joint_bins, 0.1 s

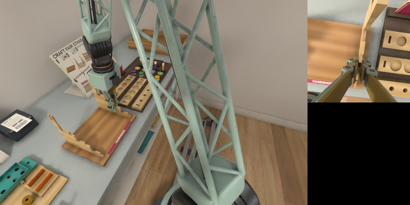R joints 2 27 126 0 27 -32, 619 -18 864, 1 0 -100, 50 -87 0, 5. Torso joints 10. Base. Head -38 44. Camera 45 160 1443, 57 -44 -70, -61 -79 0

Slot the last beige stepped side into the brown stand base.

128 128 128 128 128 128 0 128 128 128 128 128 128
